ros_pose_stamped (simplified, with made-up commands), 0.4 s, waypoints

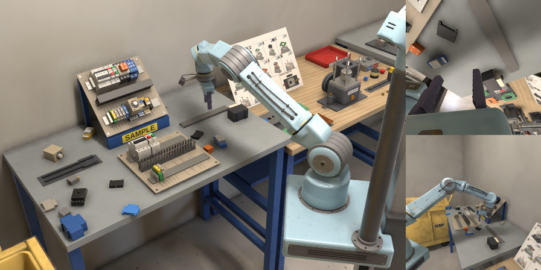R 520 -405 124, -5 8 -100, 35 -93 -9, 59. Base. Camera 208 1279 1089, 16 -82 -55, -98 -18 -3
pose: {position: {x: 0.5202, y: -0.4053, z: 0.1240}, orientation: {x: -0.983, y: -0.180, z: 0.020, w: 0.042}}
gripper: {position: 0.0591}
base: {forward: 0.0000, left: 0.0000, turn_left: 0.000}

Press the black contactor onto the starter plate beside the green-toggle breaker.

pose: {position: {x: 0.4808, y: -0.4520, z: 0.1026}, orientation: {x: -0.995, y: 0.039, z: 0.061, w: 0.069}}
base: {forward: 0.0001, left: 0.0001, turn_left: 0.000}
